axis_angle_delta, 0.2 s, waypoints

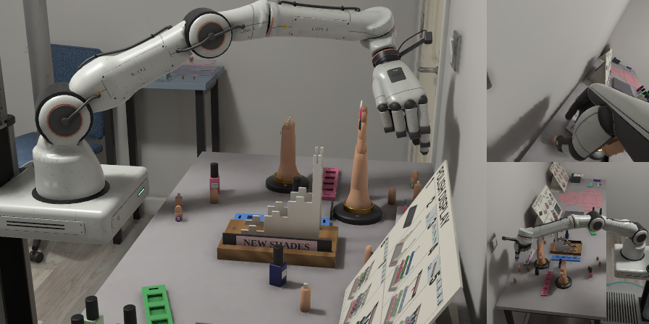R 831 209 154, 26 6 -96, 19 -98 -1, 25, tips 22 34 176, 22 99 178, 9 62 105, -14 57 94, -31 56 84. Base. Camera 690 -1318 627, -17 93 -33, 98 17 -1

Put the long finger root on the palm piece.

position: 0.0 0.0 -2.0; rotation: -0.30 0.92 -0.26 0.1; gripper: 2.5; thumb: 0.0 0.0 0.1; index: 0.0 -0.1 0.0; middle: 0.0 0.0 0.0; ring: 0.0 0.0 0.0; little: 0.1 0.0 0.0
base: 0.0 0.0 0.0
